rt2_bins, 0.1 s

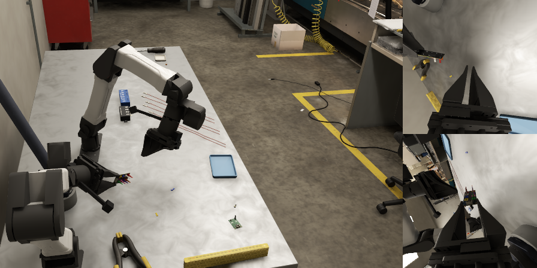R 173 -41 110, 55 70 -45, -40 -25 -88, 29. L 261 93 111, -37 -27 -89, 52 73 -44, 10. Camera 275 -1005 865, 13 84 -53, 99 -12 5

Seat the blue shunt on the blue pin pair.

0 128 128 128 128 128 128 191 130 133 127 132 128 131 220
